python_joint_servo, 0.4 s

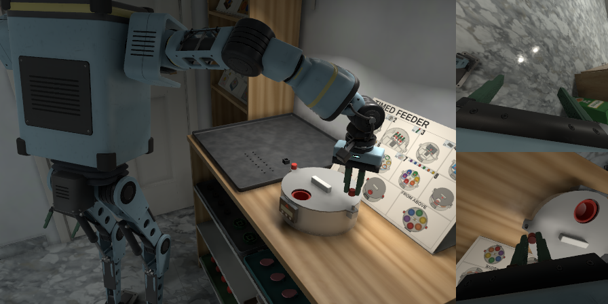R joints 76 122 -112 66 125 -57 -58, -47 -814 940, -1 -2 -100, 19 98 -2, 17. L joints 29 18 -119 35 -91 45 -122, -17 321 458, -62 17 -76, -26 87 41, 110. Torso joints 495. Base. Camera -857 -769 1454, 83 30 -47, 34 -94 -1
right.servo_j([1.334, 2.129, -1.951, 1.153, 2.174, -0.999, -1.008])
right.gripper.move(0.017)
left.servo_j([0.511, 0.315, -2.077, 0.619, -1.583, 0.783, -2.132])
left.gripper.move(0.110)
torso.move(0.495)
base.move(0.000, 0.000, 0.000)

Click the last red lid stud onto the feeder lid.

right.servo_j([1.361, 2.123, -1.976, 1.105, 2.183, -1.014, -1.046])
right.gripper.move(0.010)
